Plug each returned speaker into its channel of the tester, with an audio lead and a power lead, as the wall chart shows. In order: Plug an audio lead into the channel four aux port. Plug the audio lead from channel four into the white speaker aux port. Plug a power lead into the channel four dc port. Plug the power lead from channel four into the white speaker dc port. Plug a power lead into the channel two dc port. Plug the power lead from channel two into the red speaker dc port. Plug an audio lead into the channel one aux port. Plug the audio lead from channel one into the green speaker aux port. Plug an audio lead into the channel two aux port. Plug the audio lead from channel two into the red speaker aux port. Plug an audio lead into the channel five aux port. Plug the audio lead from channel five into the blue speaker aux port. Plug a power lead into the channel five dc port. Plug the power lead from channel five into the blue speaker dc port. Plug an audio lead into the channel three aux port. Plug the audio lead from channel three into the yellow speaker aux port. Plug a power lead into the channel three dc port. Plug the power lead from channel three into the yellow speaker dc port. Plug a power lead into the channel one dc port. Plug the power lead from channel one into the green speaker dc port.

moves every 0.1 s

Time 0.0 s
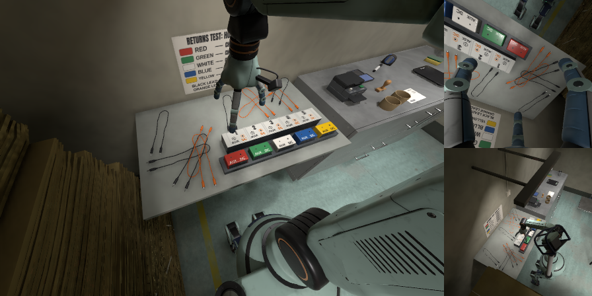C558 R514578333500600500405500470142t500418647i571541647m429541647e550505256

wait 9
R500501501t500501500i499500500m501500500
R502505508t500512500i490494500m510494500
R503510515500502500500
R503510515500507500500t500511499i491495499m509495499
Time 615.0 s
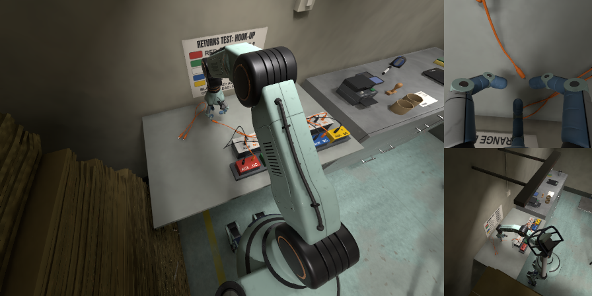C558 R494645396500600499400500507041t500472633i524514633m475514632e523548322

hold
R503507499t500505500i496497500m504498500
R506515497501501500500
R507520496i495497500m504498500
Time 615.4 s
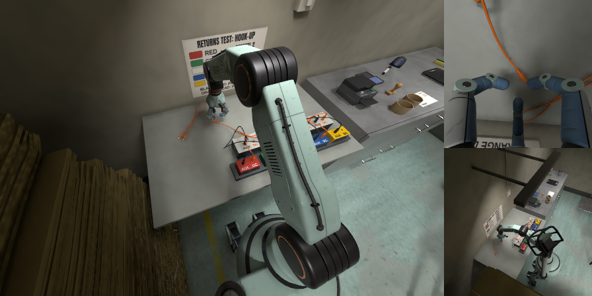C558 R496648395500600500400500508035t500475633i522512633m478513632e524548323

R507521495500502500500t500503500i495498500m504497500
R507522496t500503500m504497500
R506520497t500503500m503498500
R504518497t500501499i496497498m504498498
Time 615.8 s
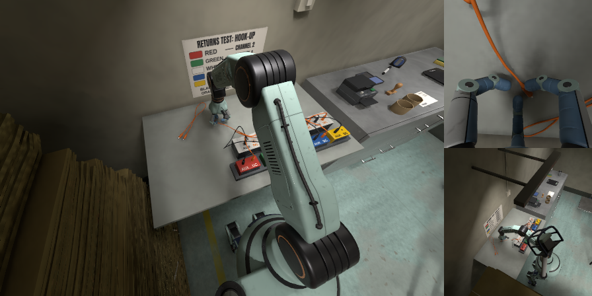C558 R499657393500600500400500509026t500479633i517510633m482510632e524550324

R502515499t500507496i489493493m510494494
R501512500t500502499i496498498m504498498
R500508500t500500501i503502502m498501502
R500504500i507504504m494504504
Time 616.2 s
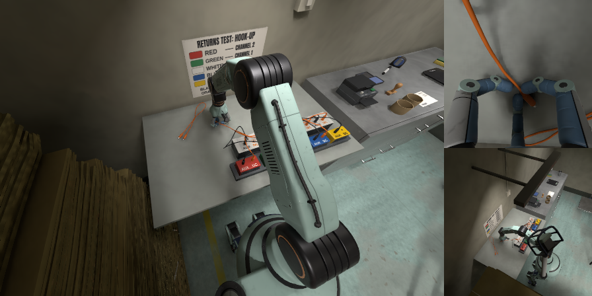C558 R499662393500600500400500509017t500482631i514508631m486508631e524552325

hold
Rt500498501
R500502499t500498501
Ri503501501
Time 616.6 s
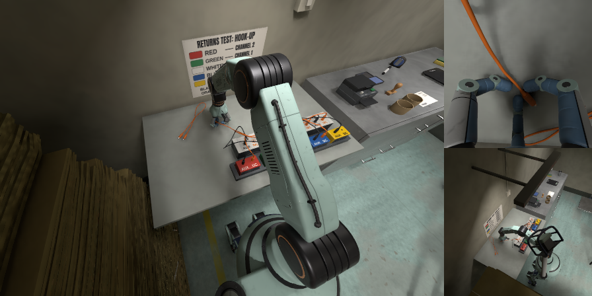C558 R499662393500600500400500509022t500481632i516509632m483510632e524552326

Rt500498502i503502502
Rt500504501i498499501m503499501
Ri497498501m503498501
Rt500504500m504498500
Rt500504500i496498500m504498500
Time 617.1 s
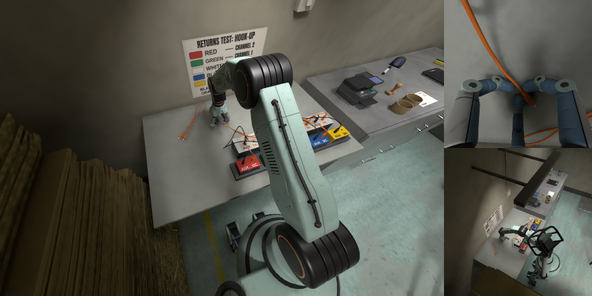C558 R499662393500600500400500509016t500484632i514508632m486508632e524552326

Rt500504500i496498500m504498500
Rm504498501
Rt500503501i499499501m504498501
Rt500504501i501501501m504498501
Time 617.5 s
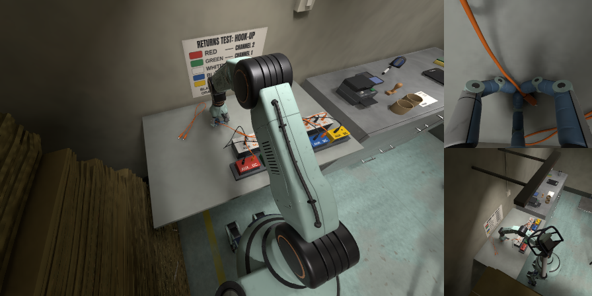C558 R499662393500600500400500509008t500488632i512507632m490506632e524552326

Rt500504500m504498500
Rt500505500m499500500
Rt500505500m499501500
Rt500505500
